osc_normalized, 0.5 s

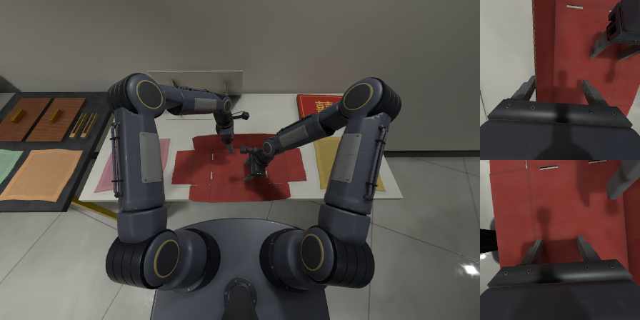R 417 -29 18, 0 43 -90, 100 1 0, 69. L 538 38 73, -7 -17 -98, -100 1 7, 90. Base. Head 0 60. Camera 38 0 775, 50 0 -87, 0 -100 0

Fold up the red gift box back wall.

[0.000, 0.000, 0.000, 0.000, 0.000, 0.000, -0.27, 0.066, 0.001, -0.028, 0.000, 0.000, 0.000, -0.64, 0.000, 0.000, 0.000, 0.000, 0.000]
